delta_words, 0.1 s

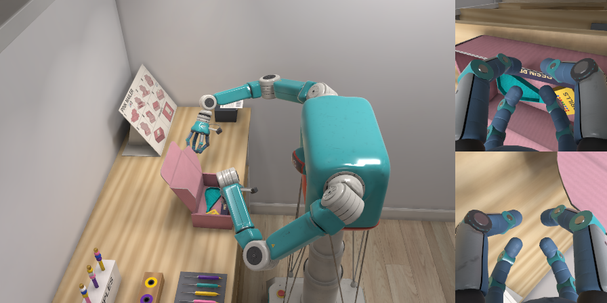R -202 1228 1491, -29 75 -59, -87 -46 -16, 30, tips 0 -21 123, 22 0 123, 0 22 123, -23 0 123. L -40 1250 1216, 6 89 45, 61 32 -72, 30, tips 0 22 123, 22 0 123, 0 -22 123, -22 0 123. Base. Camera 2196, -3 64 77, 100 5 0

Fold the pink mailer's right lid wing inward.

R left 12 down 3 near 8 tipnear 1 close 8t500505500i496500500m500496500r505500500 L down 23 away 1 tipaway 0 close 10t500495500i496500500m500505500r505500500 B500500500
